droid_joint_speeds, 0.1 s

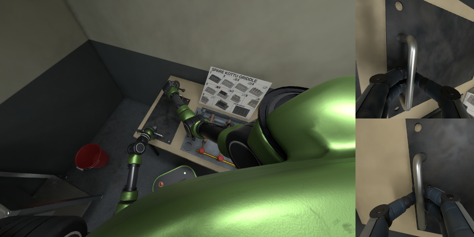R joints -3 29 60 -47 -55 -116, 728 -286 41, 18 -18 -97, -68 68 -26, 0, tips 0 2 140, 12 4 144, -12 4 145. L joints -23 -17 109 43 -31 133, 455 -8 45, 35 -35 -87, 61 -62 50, 0, tips 0 0 141, 12 -5 145, -12 -5 145. Torso joints 657. Base. Camera 98 -27 844, 44 -19 -88, -39 -92 0

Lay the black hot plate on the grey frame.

[0.06, -0.17, 0.78, 0.15, -0.51, -0.39, 1.00, 0.000, 0.000, 0.000, 0.000, 0.000, 0.000, 0.000, 0.000, 0.000, -0.03, 0.01, 0.51, -0.23, -0.49, 0.31, 1.00, 0.000, 0.000, 0.000, 0.000, 0.000, 0.000, 0.000, 0.000, 0.000, 0.002, 0.000, 0.000, 0.00]
